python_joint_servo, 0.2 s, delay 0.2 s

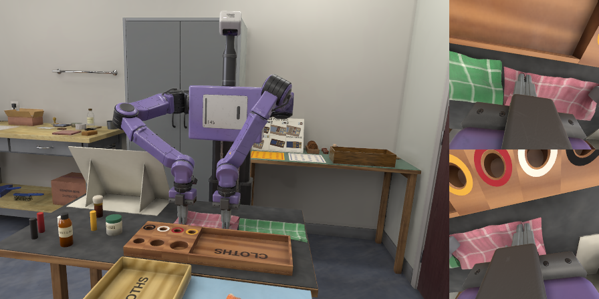R joints 82 30 64 101 -84 -73 96, 427 -94 21, 0 0 -100, 0 -100 0, 3. L joints 110 -1 27 99 -56 -33 81, 426 73 21, 0 0 -100, 0 -100 0, 3. Torso joints 831. Base. Camera 1502 260 533, -96 -18 -20, -19 98 3
right.servo_j([1.423, 0.526, 1.110, 1.757, -1.464, -1.271, 1.675])
right.gripper.move(0.003)
left.servo_j([1.914, -0.024, 0.476, 1.730, -0.984, -0.569, 1.421])
left.gripper.move(0.003)
torso.move(0.831)
base.move(0.000, 0.000, 0.000)

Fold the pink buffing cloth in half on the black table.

right.servo_j([1.415, 0.531, 1.098, 1.750, -1.482, -1.254, 1.664])
right.gripper.move(0.017)
left.servo_j([1.899, -0.022, 0.459, 1.722, -0.997, -0.546, 1.411])
left.gripper.move(0.021)
